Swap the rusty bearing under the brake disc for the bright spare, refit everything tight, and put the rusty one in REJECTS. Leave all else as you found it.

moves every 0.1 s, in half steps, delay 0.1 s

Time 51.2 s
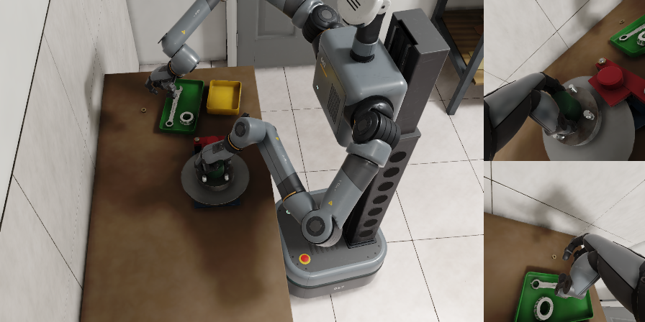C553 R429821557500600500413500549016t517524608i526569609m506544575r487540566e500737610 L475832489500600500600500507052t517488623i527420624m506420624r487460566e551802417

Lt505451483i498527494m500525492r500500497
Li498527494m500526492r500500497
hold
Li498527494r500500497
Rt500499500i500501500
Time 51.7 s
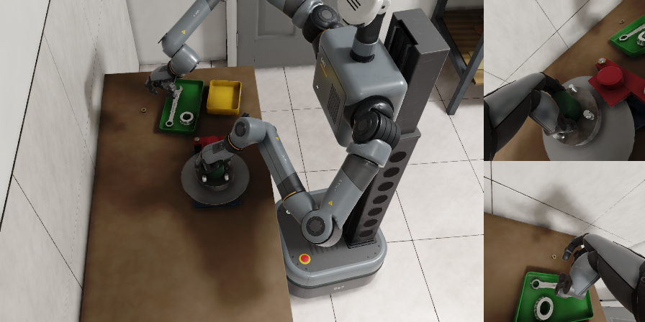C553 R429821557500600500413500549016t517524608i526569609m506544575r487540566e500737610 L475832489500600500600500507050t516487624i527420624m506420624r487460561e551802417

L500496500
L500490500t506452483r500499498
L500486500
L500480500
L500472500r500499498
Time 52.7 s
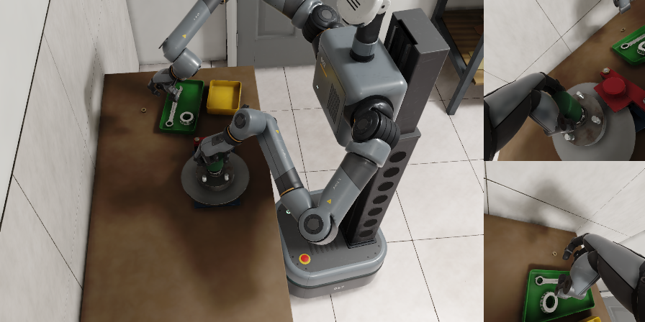C553 R432821554500600499420501559017t517523608i526570609m506544575r487540566e498736608 L475821488499600500600501507050t516487624i527421625m506421625r487458556e548800417

R562498423503562500500 L474468429
R568500415503570500500 L459496398e540474457
R572502413502570499500 L454522387502498499500t507452483r500499500e548478458
R568504415500564500500 L455534388
R563510424500560500500e484524417 L457542392
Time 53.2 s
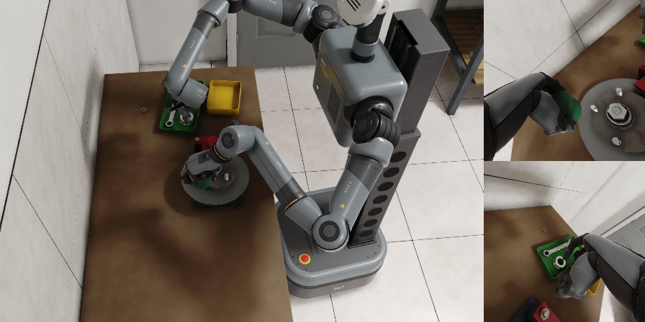C553 R448821534500600500462500592017t517523608i526570609m506544575r487540566e489740586 L467817468500600500600500508050t516487624i527421625m506421625r486458556e555793408

R554516436500558500500e492514420 L459546393
R537520456500550500500e495518441 L457546394
R519522475500540500500 L459548393
R508524491499526498500 L457548394
R502520499499514498500 L458548396
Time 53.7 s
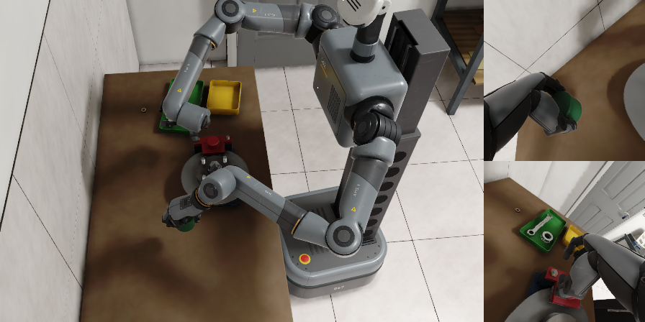C553 R460826519500600501512500599017t517523608i526570609m506544575r487540566e486746568 L454831435500600501600500508050t517487624i527421625m506421625r486457556e562791404

L459546398498498501500
L459548398
L463550405
R500500500 L468552422
L477550450
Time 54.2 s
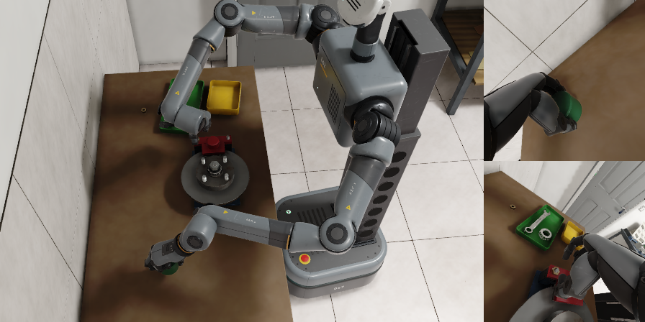C553 R460828519500600500516500599017t517523608i526570609m506544575r487540566e486748568 L443844408500600501600500509050t517487624i527421625m506421625r486457556e558792406

L489544476
L497534492
L500524500
L500512503
hold
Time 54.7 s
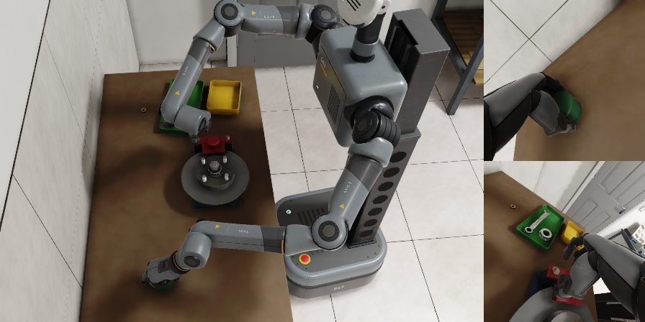C553 R460828519500600500516500599017t517523608i526570609m506544575r487540566e486748568 L441853402500600500600500509050t517487624i527421625m506421624r486457556e554794409

hold
L501506502
R500502500t500501500 Lt505462490i498520496m500519494
R501512504t500504499i500497499m500500499 L501504502t501487499i499507500m500507499
R500524507500498500500t500502500i500498500m500501500 Lt500501500i500499500m500499500
R500530507t501504499i500496499m500500499 L501502502t499501500i500499500
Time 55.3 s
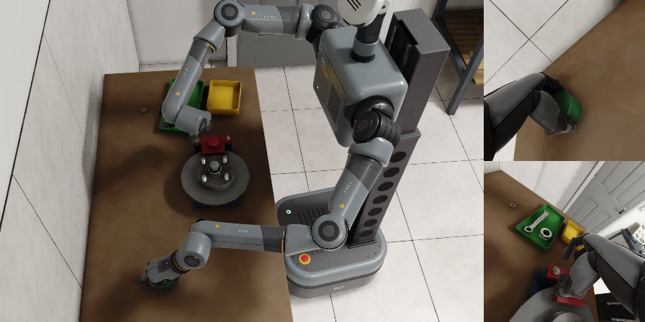C553 R461830520500600500516500599015t517525608i526569609m506544575r487540566e486749568 L440853402499600500600501509051t517488624i527420625m506421625r486457556e554794409

R501528504500498500500t501508497i500493497m500500497r500500497 L501500502t500501500i500498500m500498500
R501522502t500499500i500501500m500500501r500500501 L501498502t500501500i500498500m500498500
R500516500m500500501r500500501 L500494503t500504499i501495500m500495500r500501502
R500510500i500504502 L500476503t500509499i501490500m500488500r500501505
L500454500t500510500i501488500m500487500r500503507e502478486
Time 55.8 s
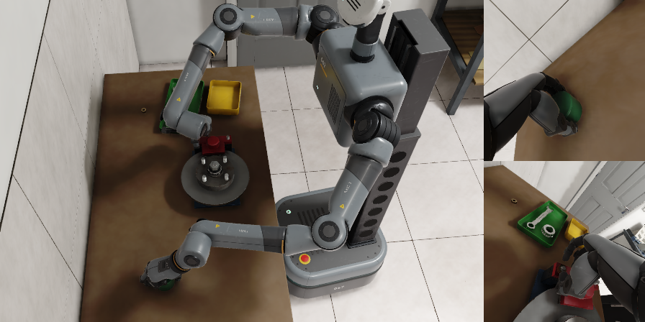C553 R460836520500600500515500599013t518526607i526568608m506544575r487540566e485752568 L441852403500600500600500509060t517492623i527415625m506416625r487458557e554794409

L500442500500502500500t500506500i501492500m500492500r500502507
L501440502500508500500i500498500m500499500r500501505
L506446508500526500500t500499500i500502500r500500503
L511450517500544500500i500502500
L524444537502556499500r500500501
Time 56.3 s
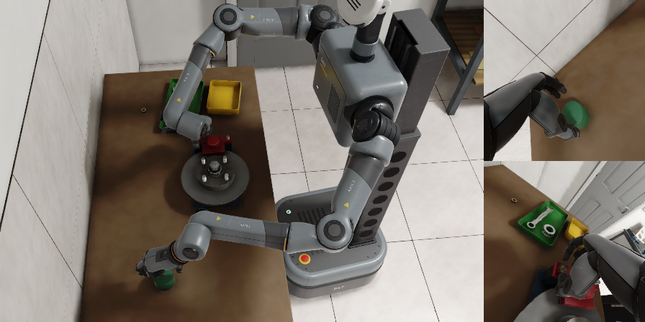C553 R460836520500600500515500599014t517525607i526568609m506544575r487540567e485752567 L441838404499600500600501495076t517500623i528407625m506407625r487460566e555788405

R501500502 L537436558502564499500
L540438562500562500500
L538446559500556500500
R500500500 L530460550502548499500
L523470540502540499500
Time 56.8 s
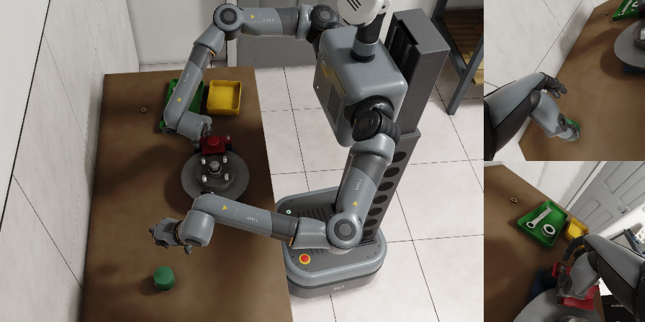C553 R461836521500600500515500599014t517525607i526568609m506544575r487540567e485752568 L451823418499600499583501444076t517499623i528408625m506407625r487460566e559781401

L518480527502528499500
L512486519500518497500
L506492508
hold
L500500500
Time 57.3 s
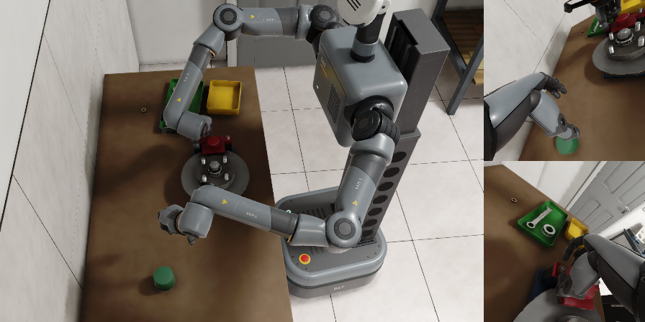C553 R461836521500600500515500599014t517525607i526568609m506544575r487540567e485752568 L454818424500600500571500430076t517499623i528408625m506407625r487460566e558780401

hold
R500500500t500503500i500497500
R500502500t500505500i500495500
R500504500
Ri500495500
Rt500497500i500495500
Ri500495500
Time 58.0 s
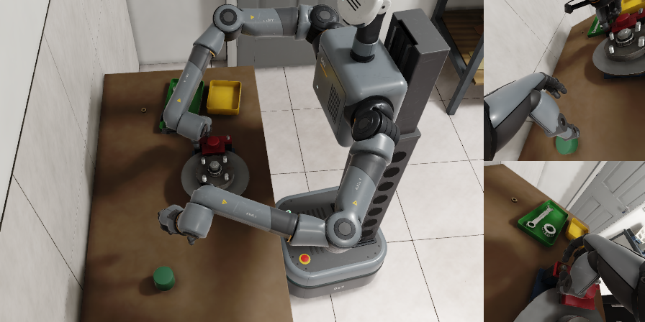C553 R461837520500600500515500599008t517529607i525563609m506544575r487540567e485753567 L454818424500600500571500430076t517499623i528408625m506407625r487460566e558780401

Ri500495500
Ri500495500
Ri500499500
Rt500504499i500497498m500500499r500500499
Rt501509497i500493495m500500497r500500497
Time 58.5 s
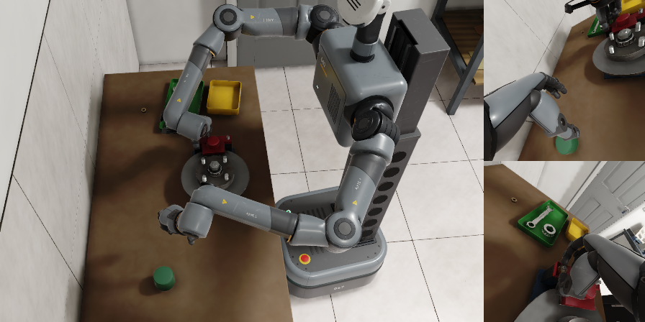C553 R461837521500600500515500599008t517526607i525557609m506544575r487540567e485753567 L454818424500600500571500430076t517499623i528408625m506407625r487460566e557780401

Rt501514495i499488492
Rt501511496i499489493m500500497r500500497
R500500500500496500500t502512496i499487493m500500497r500500497
R500500500500476500500m500500497r500500497
R498500501500454500500t502512495m500500497r500500497
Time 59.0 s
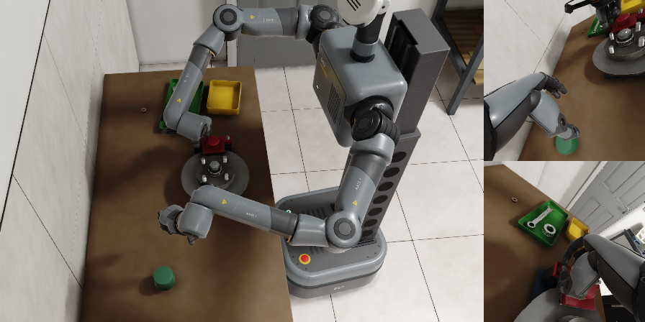C553 R461837520500600500514500599004t517530607i525557609m506544571r487540563e485753567 L454818424500600500571500430076t517499623i528408625m506407625r487460566e557780401

R498500501500444500500t502513494i499485491m500500497r500500497
R498500501500442500500t502514494i499485490m500500497
R498502501499440498500m500500497r500501498
R498502501499446498500m500500497r500501498
R500500500500468500500
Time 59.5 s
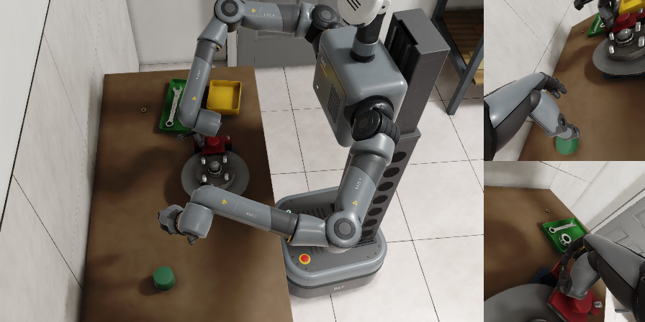C553 R460837521500600500464500593004t518530607i525557609m506544566r487541559e486746571 L454818424500600500571500430076t517499623i528408625m506407625r487460566e557780401

R500500500500488500500
Rm500501499r500501499
hold
Rt501511496i499488493
Rt501504499i500496498
Rt500499500i500501500m500499501r500499501
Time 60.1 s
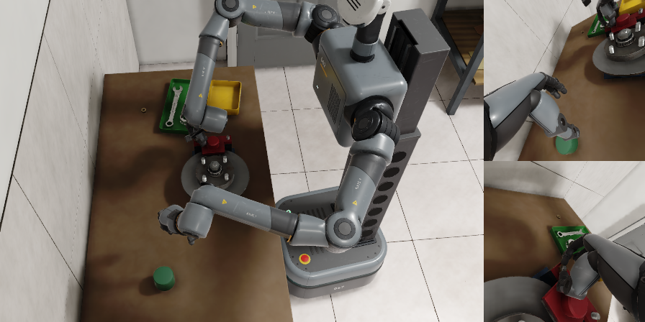C553 R460837521500600500451500587005t517530608i525557609m506545563r486542557e486744573 L454818424500600500571500430076t517499623i528408625m506407625r487460566e558780401

Rt500498500
R500500500500506500500t500497500i500502500
R502500499500538500500t500497500i500502500
R502500496501572502500t500495500i501508500m500500501r500500501
R502500496501588502500t500491501i501513499m500499506r500499505
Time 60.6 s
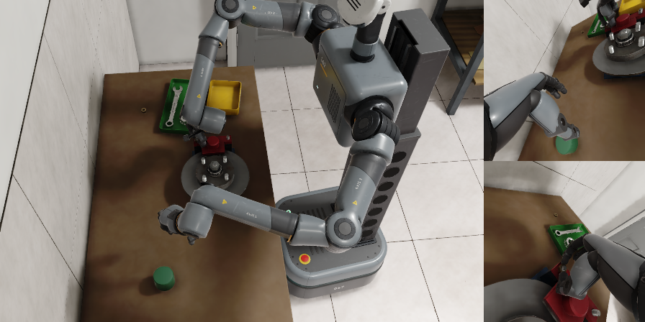C553 R460836521500600499461501592008t517527608i525559610m506544564r487541557e486746572 L454818424500600500571500430076t517499623i528408625m506407625r487460566e558780401

R505500494500584500500t500491500i501514499m500499507r500499505
R517500479500552500500t500495500m500499507r500499506
R526500468t500499499i500504500m500501505r500500505
R511498474500502500500t500501500
R487498487m500501502
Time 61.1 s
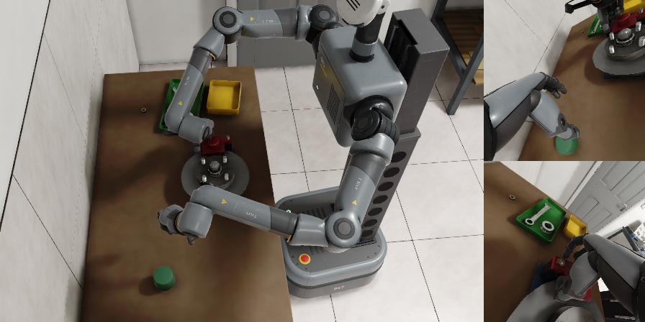C553 R463837517500600500517500599024t517518608i526574609m506543572r487540564e486754565 L454818424500600500571500430076t517499623i528408625m506407625r487460566e558780401

R476500495r500500501
R475502494m500500501
R477504487i500496500
R479504483
R479504489i500493499
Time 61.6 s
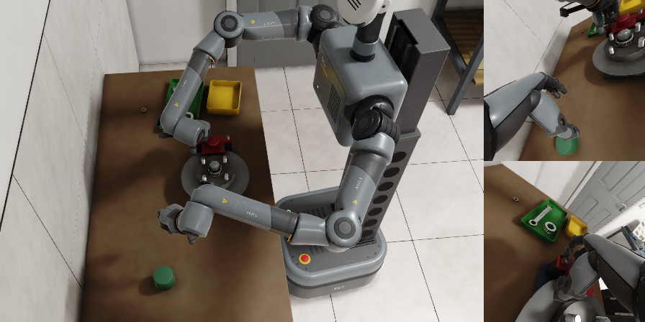C553 R459836515500600500518500598026t517518608i527578610m506544575r487540567e486755561 L454818424500600500571500430076t517499623i528408625m506407625r487460566e557780401

R478502504
R493502543i500495499
R513502576i500501500
R525500562
R528498527e499486526
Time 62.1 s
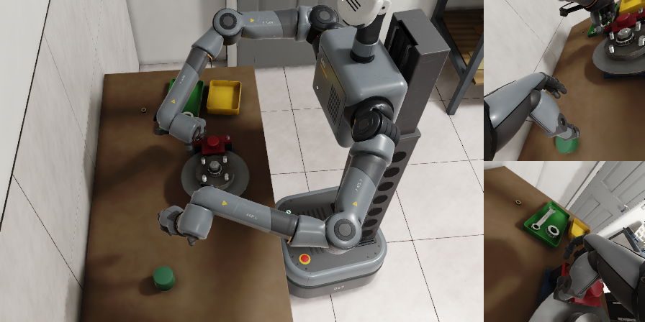C553 R456837521500600500517500599022t517519608i526571609m506544575r487540567e485754567 L454819423500600500571500430076t517499623i528408625m506407625r487460566e558780401

R526500505e500490507
R529502505i500501500
R529502515t494503498
R525502523t494504498 L502494506
R522502519 L499496508
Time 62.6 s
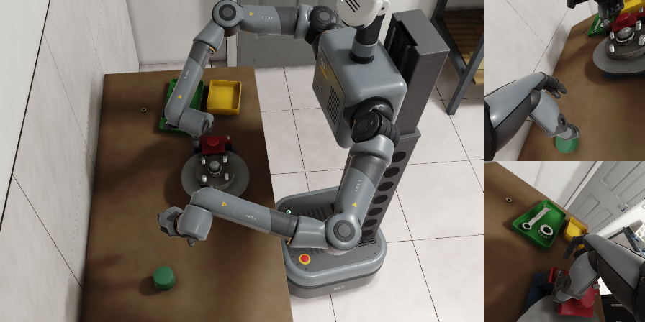C553 R462836524500600499517501599027t518515609i526574609m506544575r487540567e485751572 L454819423500600500571500430076t517499623i528408625m506407625r487460566e558780401

R519502498t499504498 L496500505500502500500
R505500454t501501500
R488498419t502499500 L502502493
R478498439t502498501
R475500474 L503500498
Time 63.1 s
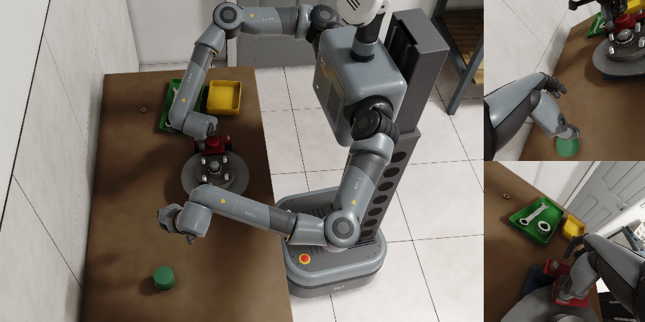C553 R465836518500600500517500598022t516520607i526574609m506544575r487540567e486753566 L454819424500600500571500429076t517499623i528408625m506407625r487460566e557780401

R476500495
R472500496498498501500i500497500
R474502489i500495499 L496502501
R481502485
R481502489i499494499
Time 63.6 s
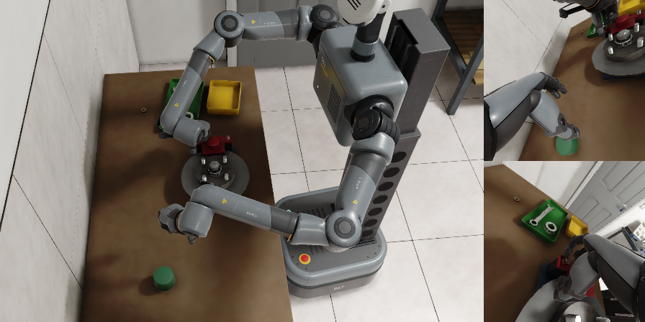C553 R459836515500600500517500599026t517518607i527578609m506544575r487540567e486755561 L454818424500600500571500429076t517499623i528408625m506407625r487460566e557780401

R481502505i499493499 L503498498
R495502546i500497500 L503498500
R511500577i500501500
R522500561
R527500525i500502500
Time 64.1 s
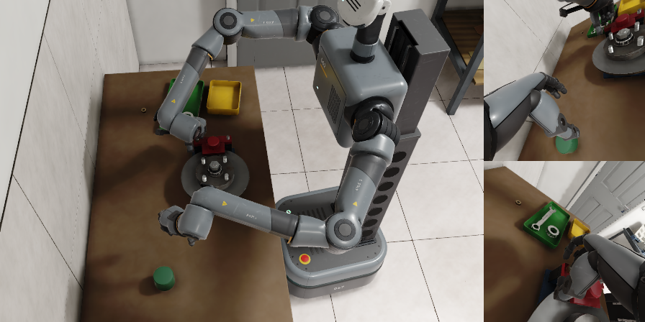C553 R456837521500600500516500599023t517518607i526572609m506544575r487540567e485753567 L454819423500600500571500429076t517499623i528408625m506407625r487460566e558780401

R528500507 L500500500
R530500507t496502499 L500500497
R529502515t494503499
R523502523t494504498 L503494508
R522502519t497505498
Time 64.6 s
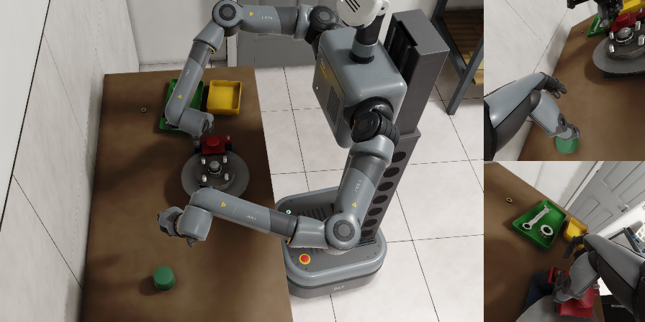C553 R463836524500600500516501599026t518516609i526574609m506544575r487540567e485751572 L454819423500600500571500429076t517499623i528408625m506407625r487460566e557780401

R520502497 L498500504
R505500454t501501500
R486498420t502499500 L501502494
R478498439t502498501
R477498473 L502500496
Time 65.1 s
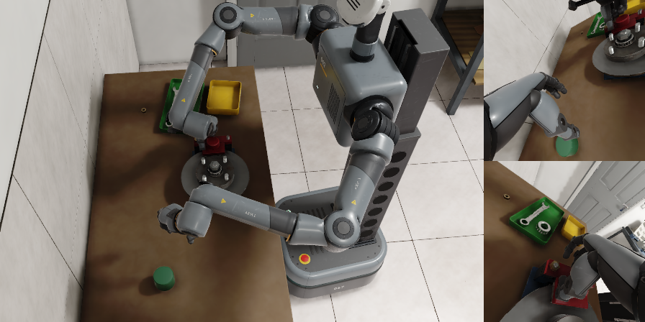C553 R465836518500600500517500599022t516520607i526574609m506544575r487540567e486753567 L454819424500600500571500429076t517499623i528408625m506407625r487460566e557780401

R475500494
R472500496
R474502489 L496502501
R479502483i499495500
R480502487i499494499 L502502496
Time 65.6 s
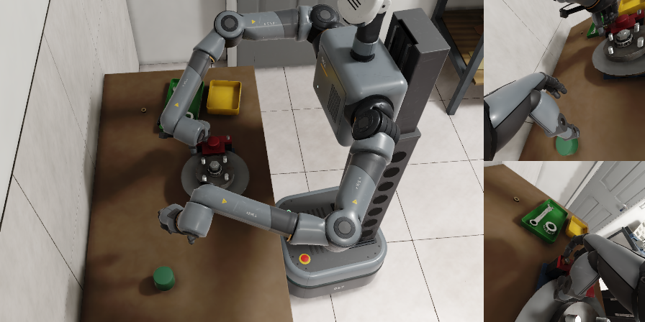C553 R459836515500600500517500599026t517519608i527578609m506544575r487540567e486755561 L454818424500600500571500429076t517499623i528408625m506407625r487460566e557780401

R481500505i499494499
R495500546 L501498502
R512500579i500501500
R522500561
R525500526 L499498506
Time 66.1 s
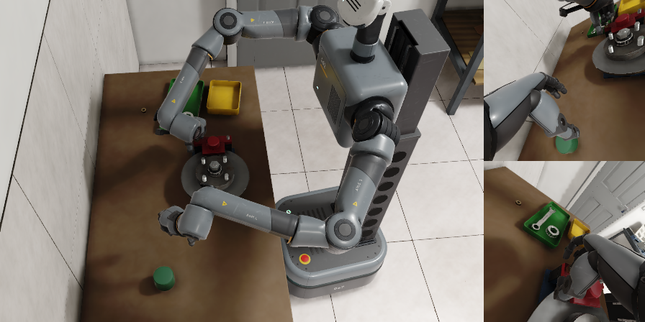C553 R457837521500600500516500599023t517518608i526572608m506544575r487540567e485753567 L454819423500600500571500429076t517499623i528408625m506407625r487460566e558780401

R528498507 L500500500
R530500507 L502500496
R530502513t494503498i500501500
R524502522t494504498
R523502520t496505497 L500496507
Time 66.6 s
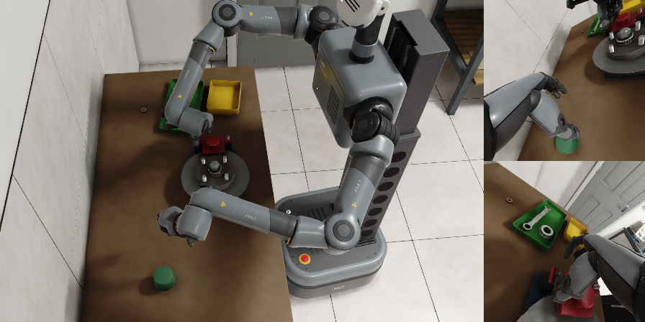C553 R462836524500600500516501599026t519515609i526573609m506544575r487540567e485751572 L454819423500600500571500429076t517499623i528408625m506407625r487460566e557780401

R520500500
R505500454t501501500
R486498420t502499501 L501502494
R478498439
R479498473 L505500496
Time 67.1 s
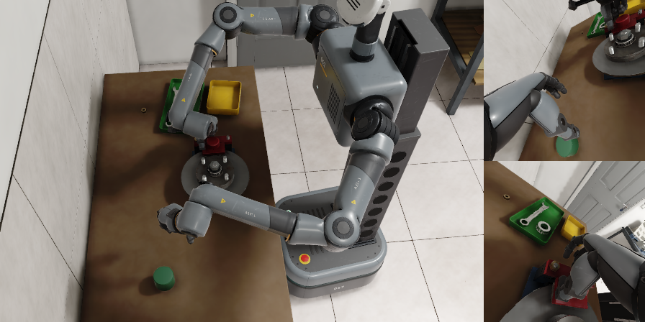C553 R465836519500600500517500599023t516520607i526574609m506544575r487540567e486753567 L454819424500600500571500429076t517499623i528408625m506407625r487460566e557780401

R486500498
Ri500497500
L496500501
R496500498i499496500 L496502498
hold
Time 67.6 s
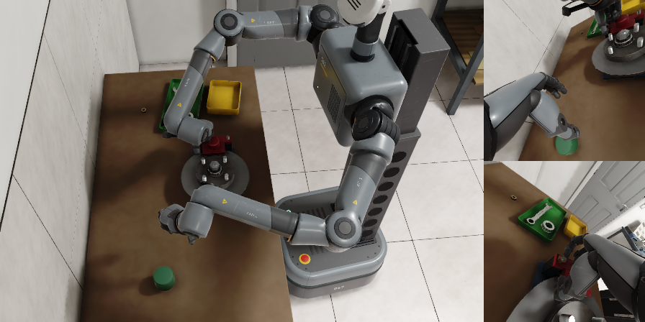C553 R462836515500600500517500599025t517519607i527576609m506544575r487540567e486754563 L454818424500600500571500429076t517499623i528408625m506407625r487460566e557780401

hold
R488502497i499495499
R478502491
R479502486i499494498
R482502483
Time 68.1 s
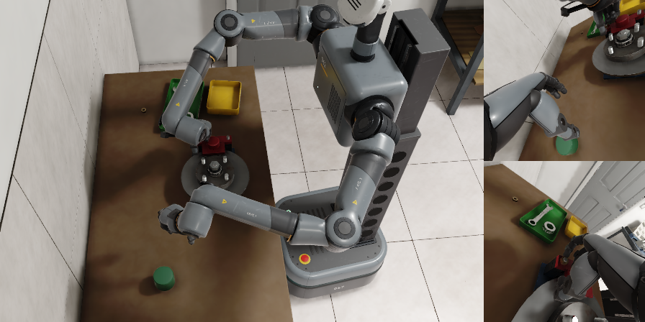C553 R460836515500600500517500599025t517519607i527577610m506544575r487540567e486755562 L454818424500600500571500429076t517499623i528408625m506407625r487460566e557780401

R480502487i499492498
R480500503i499493498
R494500545i500498500
R514502577i500503501e495472572
R525500562i500504501
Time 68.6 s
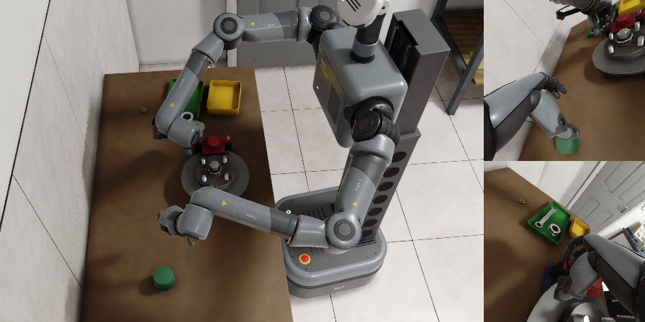C553 R455836516500600500516500599021t517519607i526570608m506544575r487540567e486755563 L454819423500600500571500429076t517499623i528408625m506407625r487460566e557780401

R526498528 L501498504
R526500508
R530502507
R531502514t494503498
R525502523t494504498
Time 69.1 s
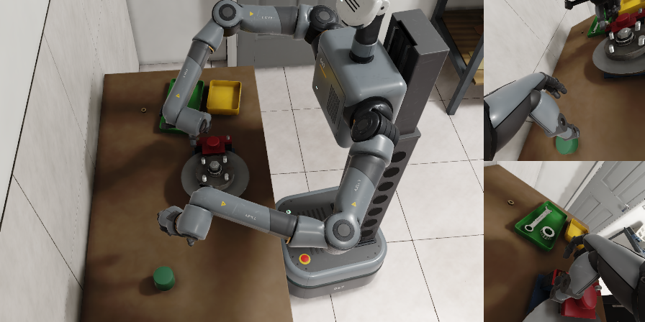C553 R461836524500600500517501599026t521516609i526574609m506544575r487540567e485751572 L454819423500600500571500429076t517499623i528408625m506407625r487460566e557780401

R522502519t497505498 L500496507
R520502497
R505500454t501500500
R486498420t502499500 L501502494
R479498436t502498501 L504500492
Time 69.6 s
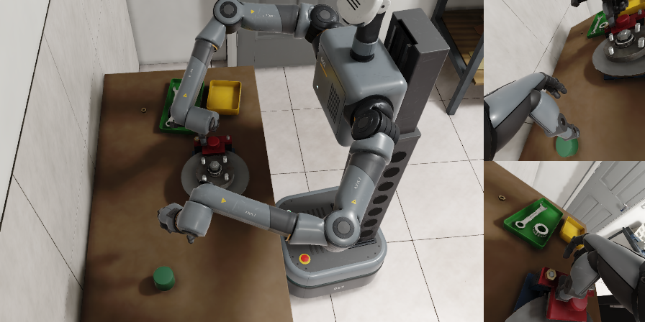C553 R466836523500600500517500599022t515520607i526574609m506544575r487540567e486751571 L454818425500600500570500429076t517499623i528408625m506407625r487460566e557780401

R477498473
R475498497
R470500497
R473502491i500495499 L496504501
R479504483 L496504498
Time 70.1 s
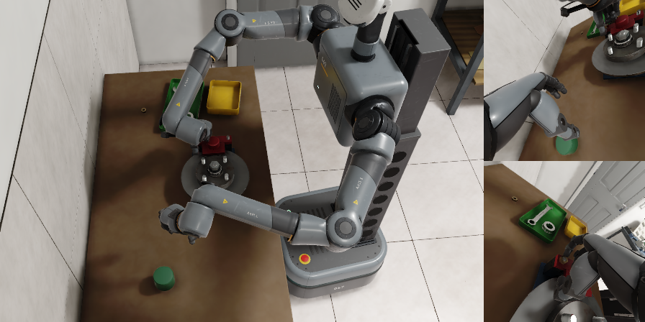C553 R460835515500600500517500599026t517519608i527578609m506544575r487540567e486754562 L454818424500600500571500429076t517499623i528408625m506407625r487460566e557780401

R480502487i500494499 L499502496
R481500505i499493499
R495500546i500497500
R512502579i500501501 L501498504
R523500563
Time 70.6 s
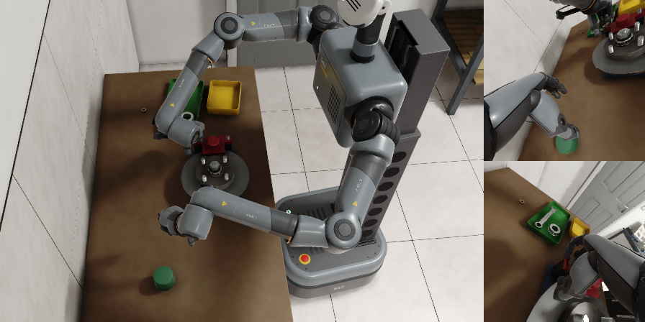C553 R455836516500600500516500599023t517518608i526571608m506544575r487540567e486754562 L454819423500600500571500429076t517499623i528408625m506407625r487460566e558780401

R526500528i500502500 L498498504
R528498507
R529500505 L502500496
R530502513t494504498 L506498501
R524502522t494505497 L505496506
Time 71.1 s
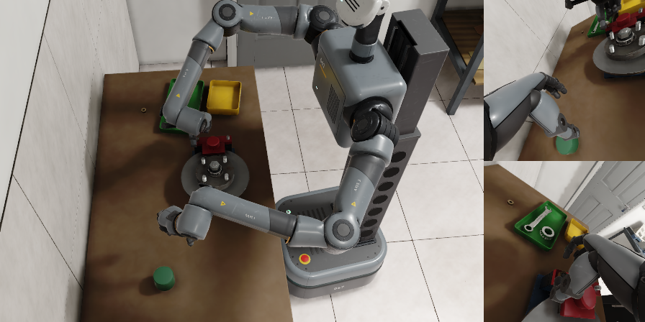C553 R461836524500600500517501599027t521515609i526574609m506544575r487540567e485751572 L454819423500600500571500429076t517499623i528408625m506407625r487460566e557780401

R523500520t496505497 L500496507
R519500498
R504500452t501500500
R486498420t502499501 L501502494
R478498439
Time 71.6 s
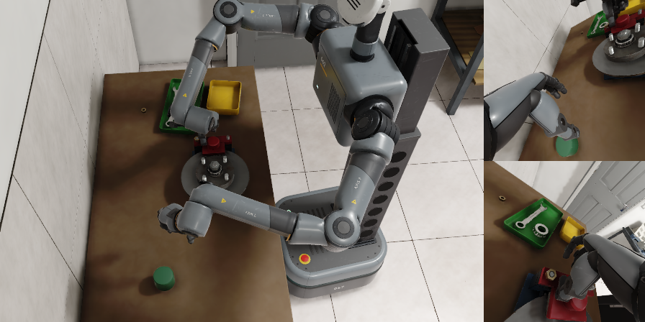C553 R466836523500600500517500599022t515520606i526574609m506544575r487540567e486751571 L454818425500600500571500429076t517499623i528408625m506407625r487460566e557780401

R477498473t501499501 L503500498
R476500495 Le505492496
R472500496
R474502489
R479502483i499495499 L498504497
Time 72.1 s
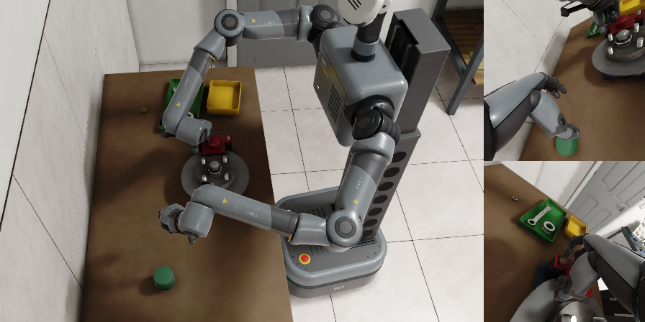C553 R460836515500600500517500599025t517519608i527578610m506544575r487540567e486754562 L454818424500600500571500429076t517499623i528408625m506407625r487460566e557779401

R480500487i499494499 L501502494
R482498503i499494499 L503498498
R500500543 L501498502
R522502571i500501500
R528500559
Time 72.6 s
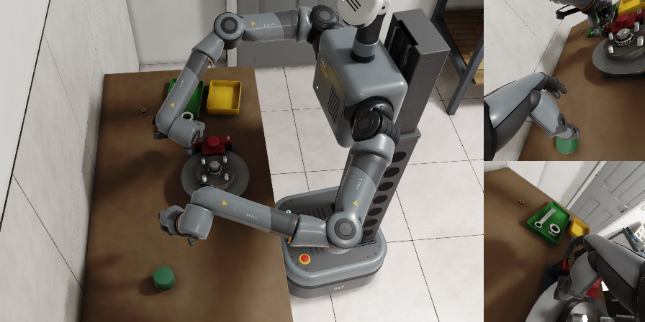C553 R456836516500600500516500599022t517519608i526572609m506544575r487540567e486754562 L454819423500600500571500429076t517499623i528408625m506407625r487460566e558779401

R522498531i500502500 L500498503
R520500513 L500500500
R521502511i500501500 L502500499
R521502517
R517500519t499503498
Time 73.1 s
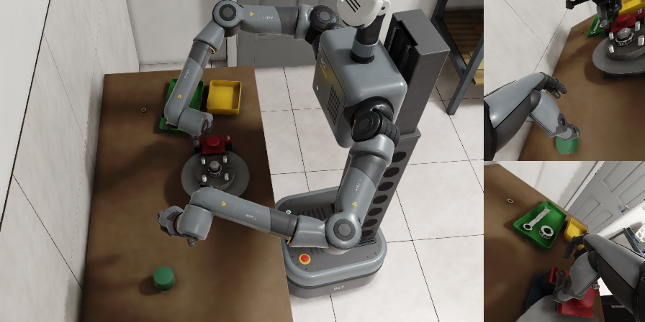C553 R461836524500600500516500599026t518516609i526574609m506544575r487540567e485751572 L454819423500600500571500429076t517499623i528408625m506407625r487460566e558779401

R518500514t500503498 L499498506
R519500495 L498500501
R503500455t501501500 L500502497
R484498427t501500501
R477498440t501499501 L502500496
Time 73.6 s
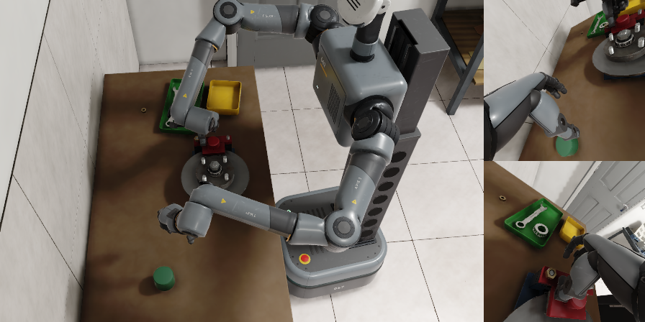C553 R466836523500600500517500599023t517519607i526574609m506544575r487540567e486751571 L454818424500600500571500429076t517499623i528408625m506407625r487460566e557779401

R477498473
R478500494
R474500495
R477502490i500495499 L497502500
R481502485i500494499
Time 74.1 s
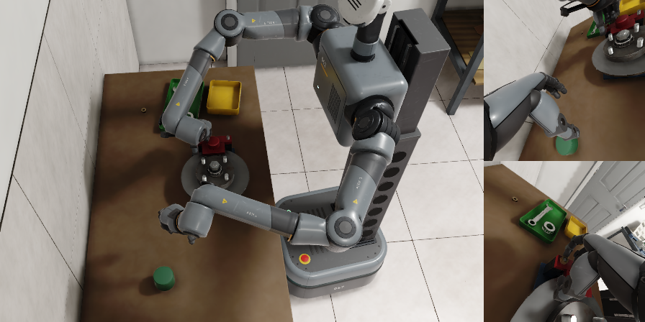C553 R460835515500600500517500599026t518519608i527578609m506544575r487540567e486754562 L454818424500600500571500429076t517499623i528408625m506407625r487460566e557779401

R481502489
R484500505i500495499
R500500543i500499500
R521500570i500502500
R527500558e497478555
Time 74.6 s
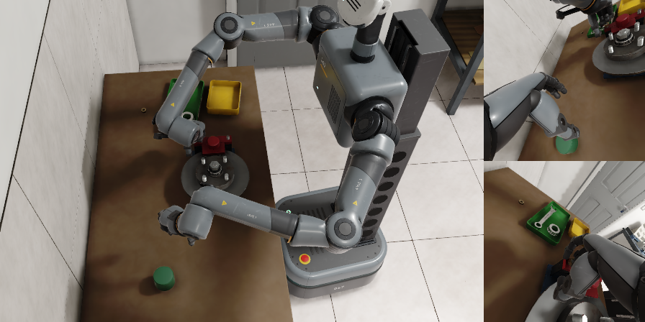C553 R455836514500600500516500599023t518518608i526572608m506544575r487540567e486754563 L454819423500600500571500429076t517499623i528408625m506407625r487460566e558779401

R522498531e500482530 L500500503
R521498511
R520502510t499502499
R513502510t498503499 L501498502
R504500512t499503499 L500496507
